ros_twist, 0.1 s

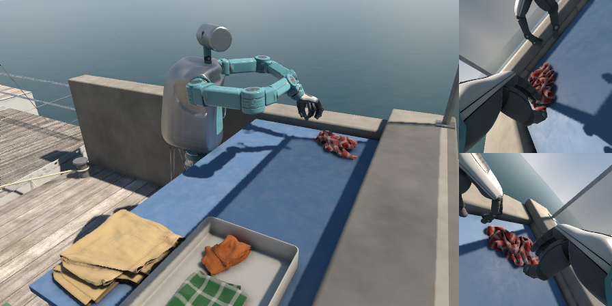R 613 -118 178, 17 2 -98, 95 25 17, 32, tips 15 23 124, 22 70 125, 4 70 125. L 603 49 124, 10 -6 -99, -78 62 -12, 27, tips 15 -26 124, 21 -68 125, 4 -68 125. Base. Camera 396 -1632 752, -11 88 -46, 99 11 -3

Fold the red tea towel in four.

right_twist: {linear: {x: 0.000, y: 0.000, z: 0.000}, angular: {x: 0.00, y: 0.00, z: 0.00}}
right_gripper: {position: 0.032}
right_thumb: {thumb_x: 0.000, thumb_y: 0.000, thumb_z: 0.000}
right_index: {index_x: 0.000, index_y: 0.000, index_z: 0.000}
right_middle: {middle_x: 0.000, middle_y: 0.000, middle_z: 0.000}
left_twist: {linear: {x: 0.010, y: -0.055, z: -0.064}, angular: {x: 0.04, y: 0.11, z: -0.50}}
left_gripper: {position: 0.027}
left_thumb: {thumb_x: 0.000, thumb_y: 0.000, thumb_z: 0.000}
left_index: {index_x: 0.000, index_y: 0.000, index_z: 0.000}
left_middle: {middle_x: 0.000, middle_y: 0.000, middle_z: 0.000}
cmd_vel: {linear: {x: 0.000, y: 0.000}, angular: {z: 0.00}}
